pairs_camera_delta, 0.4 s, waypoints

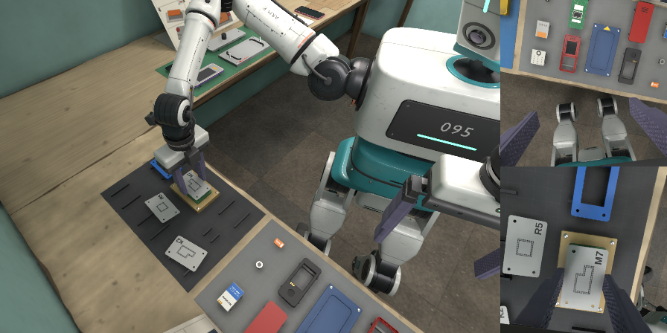R -160 45 774, 0 62 78, 68 -58 46, 55. L 263 122 407, 0 62 78, -92 -30 24, 128. Base. Camera 681, 0 -62 -78

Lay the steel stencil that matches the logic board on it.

R: position x=+0 y=+5 z=+6 grip=-5 | base forward=+0 left=+0 turn_left=+0.0
